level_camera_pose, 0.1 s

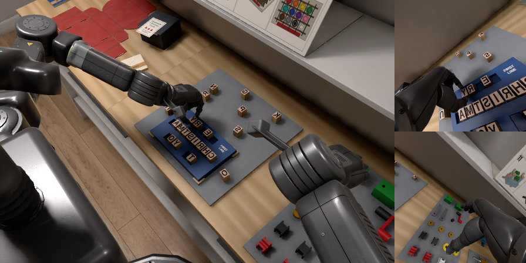R 166 580 301, 0 100 0, 78 0 63, 96, tips 15 -12 123, 21 106 124, 4 106 125, -13 107 122, -28 104 102. L -99 779 653, 2 100 2, -74 2 -67, 14, tips 15 -26 124, 16 -66 125, 7 -45 63, -10 -43 56, -22 -42 51. Base. Camera 1612, -9 79 61, 99 11 0
R542645325500600500578500563096t500500500i500500500m500500500r500500500l500500500 L475695413502600502426502433014t500500500i500500500m500500500r500500500l500500500 B500500500

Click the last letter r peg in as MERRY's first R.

L476691414501600502431502428015t500501500i500499500m500502505r500500503l501501503
